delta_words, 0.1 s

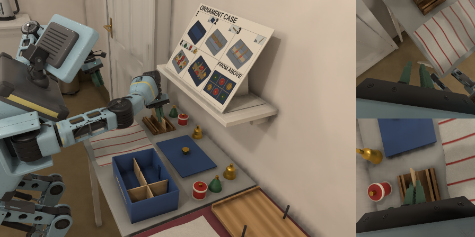R -33 750 1211, 27 92 -28, -87 11 -48, 3. L -367 656 1381, 38 91 -17, -37 -3 -93, 22. Base. Camera 1587, 3 52 85, 100 -7 0

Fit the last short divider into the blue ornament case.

R up 5 tipaway 0 close 3 L right 0
